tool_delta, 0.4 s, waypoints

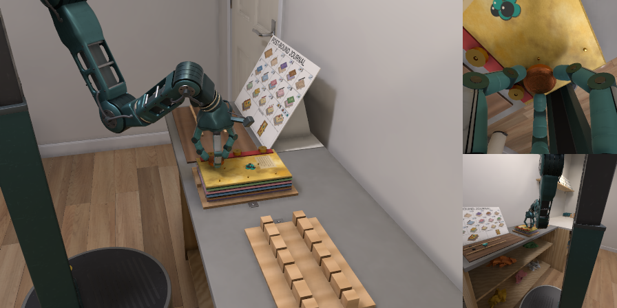R -42 542 944, 0 100 0, -79 0 -62, 40, tips 0 -29 152, 25 14 152, -25 14 152. Base. Camera 630, 0 49 87, 100 0 0

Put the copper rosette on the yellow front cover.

R512491502499500500486t500502499i496498499m504498499 B500500500
